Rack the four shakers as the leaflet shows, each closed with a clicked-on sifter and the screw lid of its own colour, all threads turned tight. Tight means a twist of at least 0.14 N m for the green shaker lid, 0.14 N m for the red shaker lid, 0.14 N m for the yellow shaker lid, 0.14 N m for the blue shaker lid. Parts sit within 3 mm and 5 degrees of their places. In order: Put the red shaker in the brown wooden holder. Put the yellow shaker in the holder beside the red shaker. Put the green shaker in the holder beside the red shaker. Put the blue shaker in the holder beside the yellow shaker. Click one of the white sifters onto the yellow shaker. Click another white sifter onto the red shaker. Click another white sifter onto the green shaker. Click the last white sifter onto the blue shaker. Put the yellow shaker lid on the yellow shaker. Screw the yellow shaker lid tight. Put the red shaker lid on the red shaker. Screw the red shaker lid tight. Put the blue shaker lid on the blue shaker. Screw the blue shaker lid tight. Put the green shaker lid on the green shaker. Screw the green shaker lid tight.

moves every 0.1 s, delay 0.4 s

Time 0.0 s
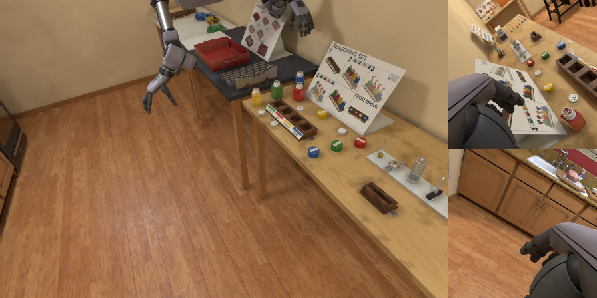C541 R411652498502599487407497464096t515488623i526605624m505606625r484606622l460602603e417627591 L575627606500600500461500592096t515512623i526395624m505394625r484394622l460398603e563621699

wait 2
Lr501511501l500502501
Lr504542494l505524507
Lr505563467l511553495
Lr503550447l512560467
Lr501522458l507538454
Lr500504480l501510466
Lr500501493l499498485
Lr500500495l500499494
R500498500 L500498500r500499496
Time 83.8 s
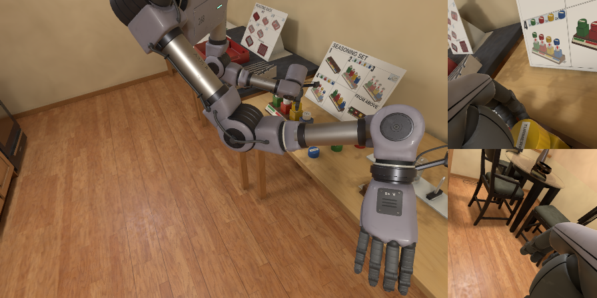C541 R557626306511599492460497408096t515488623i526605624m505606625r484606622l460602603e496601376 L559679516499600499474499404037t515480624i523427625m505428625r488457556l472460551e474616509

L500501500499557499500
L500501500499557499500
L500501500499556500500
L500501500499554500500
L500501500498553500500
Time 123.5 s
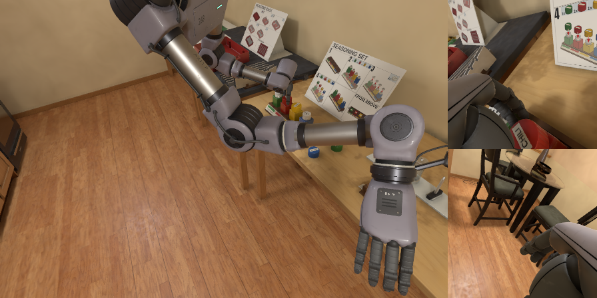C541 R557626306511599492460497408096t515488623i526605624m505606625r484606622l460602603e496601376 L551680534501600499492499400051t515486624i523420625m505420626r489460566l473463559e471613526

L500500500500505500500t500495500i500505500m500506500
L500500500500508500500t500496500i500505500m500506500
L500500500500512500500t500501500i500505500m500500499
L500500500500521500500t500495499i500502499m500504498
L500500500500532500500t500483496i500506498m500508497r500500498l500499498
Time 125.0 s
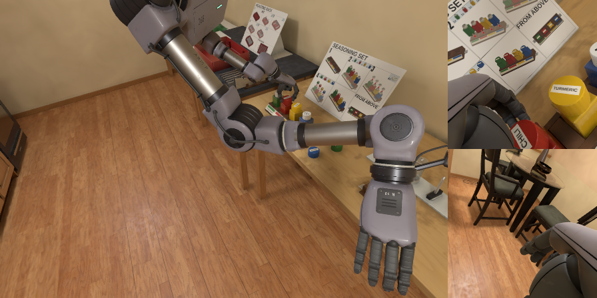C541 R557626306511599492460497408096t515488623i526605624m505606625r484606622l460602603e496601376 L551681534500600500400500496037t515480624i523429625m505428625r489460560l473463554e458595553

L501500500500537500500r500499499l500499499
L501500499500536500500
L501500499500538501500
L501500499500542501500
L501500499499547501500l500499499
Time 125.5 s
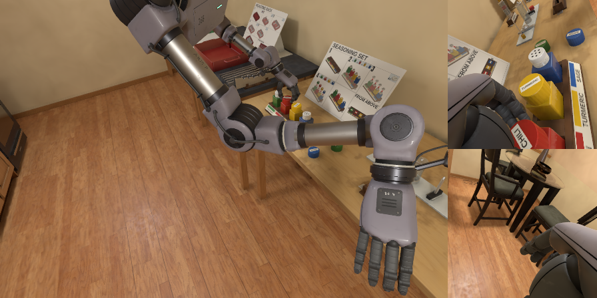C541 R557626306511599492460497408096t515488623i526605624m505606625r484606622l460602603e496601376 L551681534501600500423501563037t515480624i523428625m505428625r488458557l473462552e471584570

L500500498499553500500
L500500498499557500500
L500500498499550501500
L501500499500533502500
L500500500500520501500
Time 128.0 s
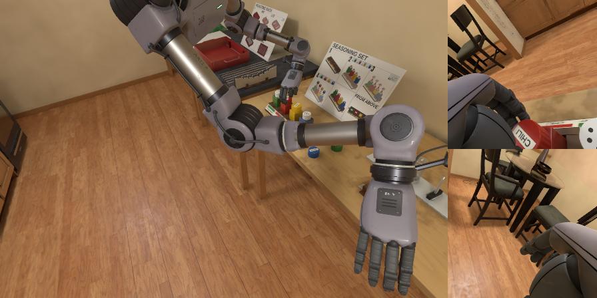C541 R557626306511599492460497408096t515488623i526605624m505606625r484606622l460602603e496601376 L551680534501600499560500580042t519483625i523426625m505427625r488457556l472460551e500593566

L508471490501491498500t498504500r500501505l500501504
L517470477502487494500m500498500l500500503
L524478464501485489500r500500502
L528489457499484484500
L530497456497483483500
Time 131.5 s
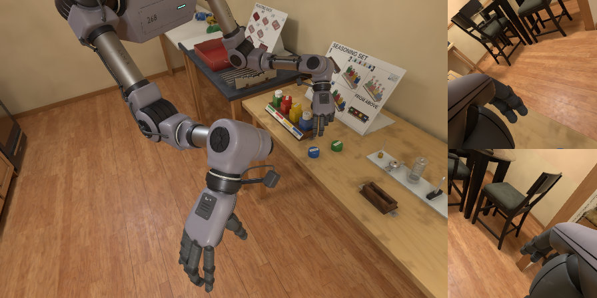C541 R482626309508599489437497422096t515488623i526605624m505606625r484606622l460602603e442601394 L566670459500600500513500599066t515494624i524413625m505413625r489460566l473462559e501614520

L500512500
L500523500
L500534500
L500540500
L499539500500499499500
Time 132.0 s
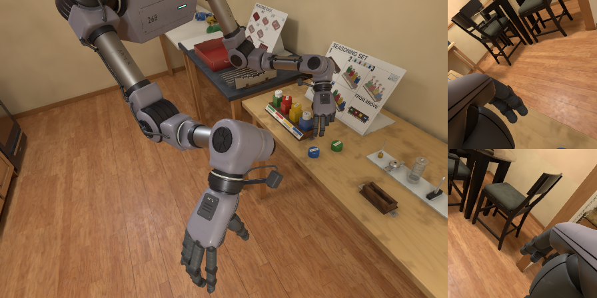C541 R483626309508599489437497422096t515488623i526605624m505606625r484606622l460602603e443601393 L566671459500600500513500599066t515494624i524413625m505413625r489460566l473462559e502614520

L499533501
L499519502
L500506501
hold
hold
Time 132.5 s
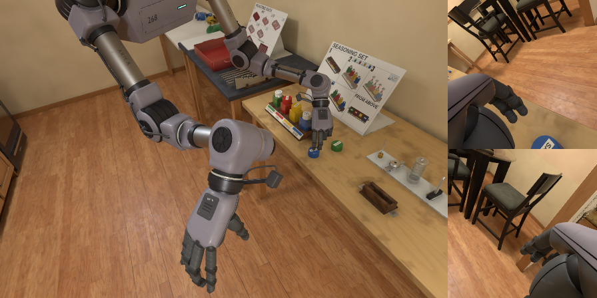C541 R483626309508599489437497422096t515488623i526605624m505606625r484606622l460602603e443601393 L566689460500600500512500599066t515494624i524413625m505413625r489460566l473462559e504613515

hold
hold
L501506500t500495500i500504500m500503500
L502512500t500494500i499506500m500505500
L502514500t500494500
L500513500t500495500i499505500m500505500
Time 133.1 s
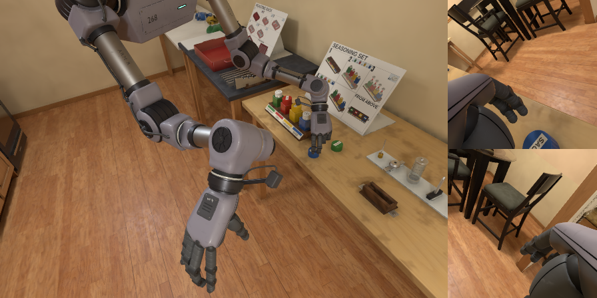C541 R483626309508599489437497422096t515488623i526605624m505606625r484606622l460602603e443601393 L566693460500600500512500599066t515494624i524413625m505413625r489460566l473462559e504612513

L499511500t500495500i500505500m500505500
L500509499i500505500m500505500
L501506500t500496500i500505500m500505500
L500504500t500496500i500505500m500505500
Li500505500m500505500
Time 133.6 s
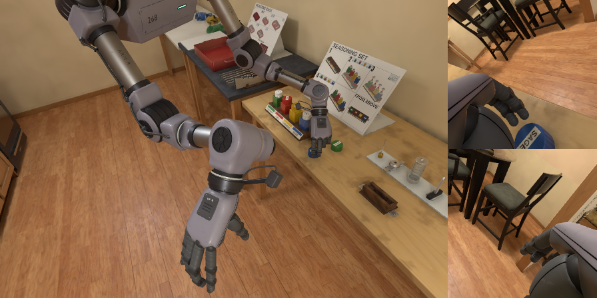C541 R483626309508599489437497422096t515488623i526605624m505606625r484606622l460602603e443601393 L566698460500600500512500599053t515487624i523420625m505419625r489460566l473462559e507611511

Lt500497500i500504500m500504500
Lt500501500i500499500m500505500
L500501500m500502500
Lt501489499i500505499m500503499r500500499l500500499
Lt502477496i499511498m500508497r500500497l500500497
L500497500t502470492i499515497m500512496
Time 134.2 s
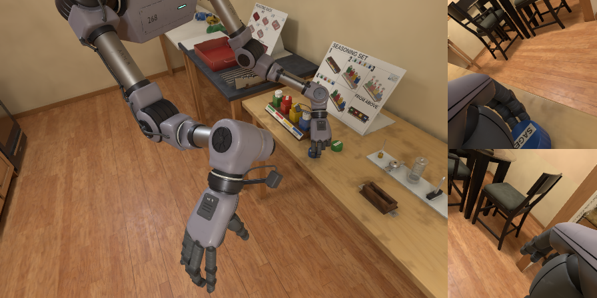C541 R483626309508599489437497422096t515488623i526605624m505606625r484606622l460602603e443601393 L566701460500600500512500599041t515483624i523427625m505427625r489460566l473462559e509610509

L500484500t502476494i499513498m500511497r500500497
L500469501t502476494i499514497m500512496r500500497l500500498
L500455503t502475494i499515497m500513496l500500498
L500449505500497501500t503472492i499516496m500514495r500500497l500500498
L500456509500483501500r500499497l500499498
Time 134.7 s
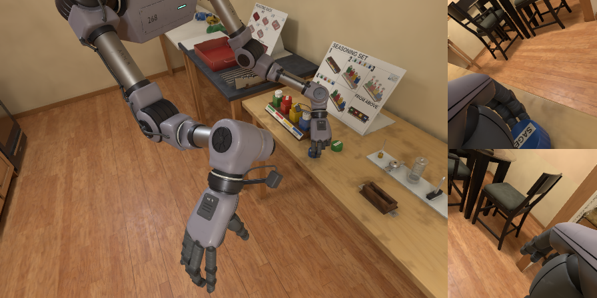C541 R483626309508599489437497422096t515488623i526605624m505606625r484606622l460602603e443601393 L566700460500600500512500599037t515480624i523427625m505428625r489460563l473462557e509610509

L499469512500466501500l500499498
L498479514500454500500r500499498l500499498
L500484515500449500500
L500489515499449500500
L500491516500447499500r500499499l500499499
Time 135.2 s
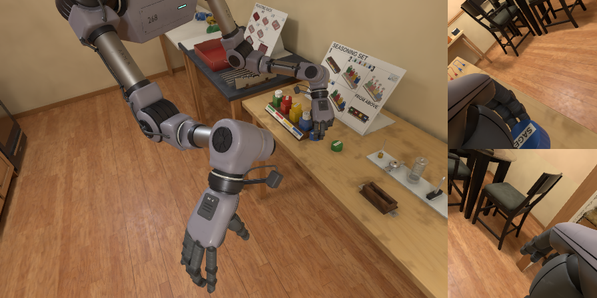C541 R483626309508599489437497422096t515488623i526605624m505606625r484606622l460602603e443601393 L567678462500600500497500600037t514480624i523428625m505429625r488460558l473462554e500614521

L499493517500448499500
L500494517500448499500
L500497518501448499500
L500499517501448500500
L500499516501448500500
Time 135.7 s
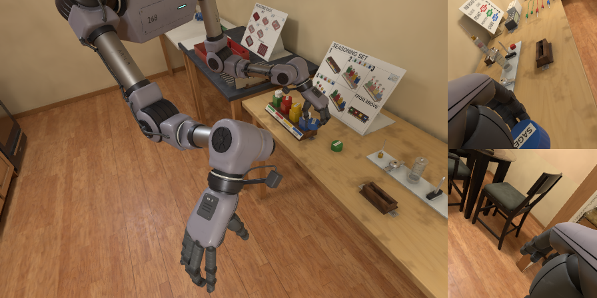C541 R483626309508599489437497422096t515488623i526605624m505606625r484606622l460602603e443601393 L566671471499600500419499558037t514480624i523428625m505428625r488458556l472460552e478618525

L500499517501447499500
L500500517501448499500
L500501518501448500500
L501500519501448501500
L500501519501447501500
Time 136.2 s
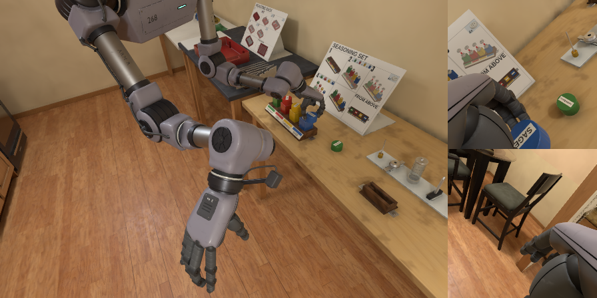C541 R483626309508599489437497422096t515488623i526605624m505606625r484606622l460602603e443601393 L566669480499600499405499469037t514480624i523428625m505428625r488458556l472460551e471618514

L500501520501448501500
L500502521501450501500
L501505523501458501500
L500508523501467501500
L500507515501482501500
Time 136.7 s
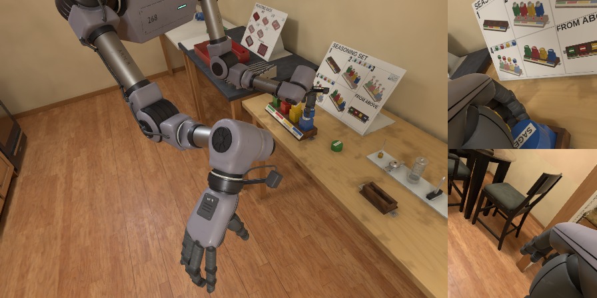C541 R483626309508599489437497422096t515488623i526605624m505606625r484606622l460602603e443601393 L566670489501600499469499405037t514480624i523428625m505428625r488458556l472460551e483617504

L500504505
L500502500500499501500
hold
Lt505472492r500499500
hold
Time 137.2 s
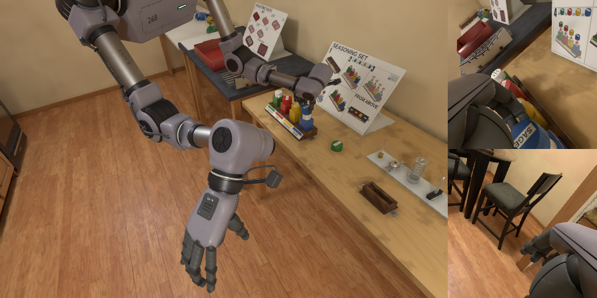C541 R483626309508599489437497422096t515488623i526605624m505606625r484606622l460602603e443601393 L566673499501600500525500403037t514480624i523428625m505428625r488458556l472460551e498614506

hold
L501501499
L502502498
L502503499
L501503500
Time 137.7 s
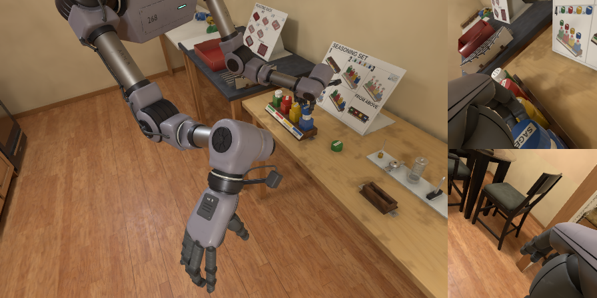C541 R483626309508599489437497422096t515488623i526605624m505606625r484606622l460602603e443601393 L566673499500600500525500403037t516480624i523428625m505429625r488457556l472460551e498614506

L500504500t502472492m500513496
L500504500
L500503500
L500501500
hold
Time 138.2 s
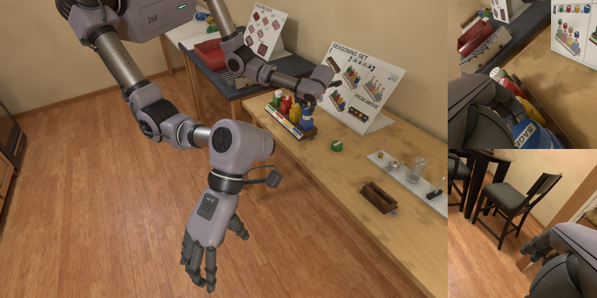C541 R483626309508599489437497422096t515488623i526605624m505606625r484606622l460602603e443601393 L566674499500600500525500403037t516480624i523428625m505429625r488457556l472460551e499613505

hold
L500505500
L500509500
L500509500
L500506500500501500500
L500503500500506499500
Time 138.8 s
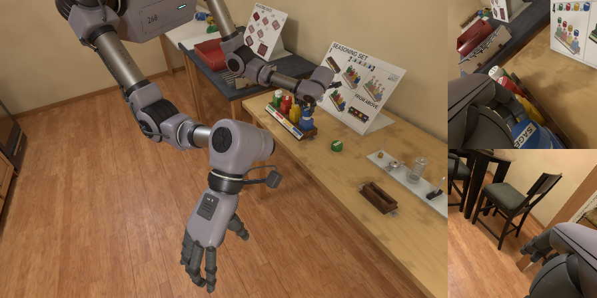C541 R483626309508599489437497422096t515488623i526605624m505606625r484606622l460602603e443601393 L566675498500600500525500403037t516480624i523428625m505429625r488457556l472460551e499613505

L500501500500513499500
L500502500500523500500
L500502500500534500500
L500502500500546500500
L500502500500555500500
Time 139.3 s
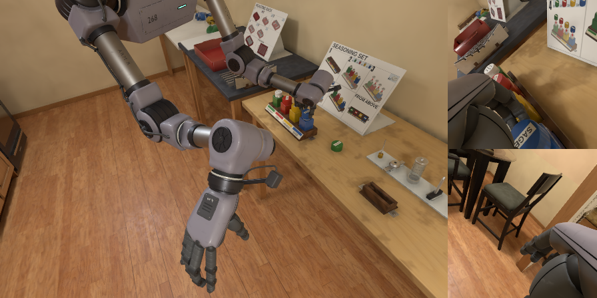C541 R483626309508599489437497422096t515488623i526605624m505606625r484606622l460602603e443601393 L566679499500600500522500402037t515480624i523428625m505429625r488457556l472460551e499613505

L500502500500560499500
L500502500500561499500
L500502501500561499500
L500502500499561499500
L500501500499561499500
